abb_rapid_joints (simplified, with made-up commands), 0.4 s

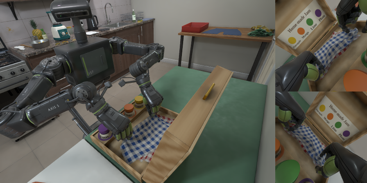R joints 69 54 -58 110 62 -76 35, 522 -222 60, 1 0 -100, 96 26 1, 20, tips 15 22 124, 15 71 126, 7 44 73, -10 40 66, -21 39 59. L joints 86 15 -85 93 53 -77 65, 531 -41 38, 0 0 -100, -96 27 0, 0, tips 15 -41 123, 17 -54 124, 7 -45 62, -10 -43 56, -22 -42 51. Torso joints 274. Base. Camera 821 -439 505, -56 61 -56, 77 63 -8
T_ROB_R: MoveAbsJ [69.2,54.5,-58.4,109.6,61.8,-76.5,34.7], v10, fine, tool0;
T_ROB_R: g_MoveTo 20.4;
T_ROB_R: Set_thumb [14.7,22.1,124.2];
T_ROB_R: Set_index [15.1,71.4,125.6];
T_ROB_R: Set_middle [6.5,43.6,72.7];
T_ROB_R: Set_ring [-9.9,40.1,65.9];
T_ROB_R: Set_little [-21.1,39.4,59.0];
T_ROB_L: MoveAbsJ [86.1,15.4,-84.7,93.4,53.3,-77.2,64.9], v10, fine, tool0;
T_ROB_L: g_MoveTo 0.0;
T_ROB_L: Set_thumb [15.2,-41.0,123.0];
T_ROB_L: Set_index [16.7,-53.7,124.5];
T_ROB_L: Set_middle [6.7,-45.2,62.5];
T_ROB_L: Set_ring [-10.0,-42.6,55.7];
T_ROB_L: Set_little [-21.7,-41.7,50.9];
Set_torso [274.0];
Set_base [0.0,0.0,0.0];

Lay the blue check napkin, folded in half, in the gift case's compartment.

T_ROB_R: MoveAbsJ [71.6,53.7,-57.3,108.5,63.8,-79.0,33.7], v60, fine, tool0;
T_ROB_R: g_MoveTo 20.3;
T_ROB_R: Set_thumb [14.7,21.8,124.4];
T_ROB_R: Set_index [14.6,71.4,125.4];
T_ROB_R: Set_middle [6.5,43.6,73.8];
T_ROB_R: Set_ring [-10.0,40.1,66.1];
T_ROB_R: Set_little [-21.5,39.5,58.4];
T_ROB_L: MoveAbsJ [86.0,15.7,-84.7,94.0,53.2,-77.4,65.2], v10, fine, tool0;
T_ROB_L: Set_thumb [16.3,-51.6,119.1];
T_ROB_L: Set_index [18.6,-42.4,119.9];
T_ROB_L: Set_middle [6.6,-45.0,63.2];
T_ROB_L: Set_ring [-10.2,-42.8,55.3];
T_ROB_L: Set_little [-21.1,-41.2,51.4];
Set_base [0.0,0.1,0.0];
